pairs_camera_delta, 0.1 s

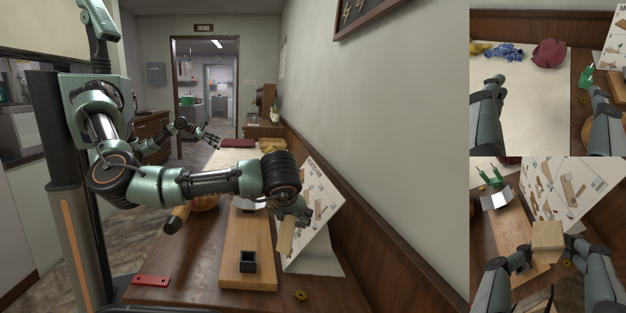R 147 161 589, 27 54 79, 88 19 -44, 29, tips 0 -23 145, 12 24 146, -12 24 146. L -100 -74 1268, 84 48 24, 6 36 -93, 126, tips 0 75 145, 12 -74 147, -12 -74 147. Base. Camera 556, 1 -95 -30

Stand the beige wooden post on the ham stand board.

R: position x=-7 y=-6 z=-1 rotation rx=-0.1 ry=+0.1 rz=-0.4 grip=-15 thumb thumb_x=+0 thumb_y=+31 thumb_z=-15 index index_x=+0 index_y=-25 index_z=-9 middle middle_x=+0 middle_y=-24 middle_z=-9 | L: position x=-8 y=-3 z=+0 rotation rx=+0.0 ry=+0.2 rz=-0.4 | base forward=-28 left=+14 turn_left=+0.2
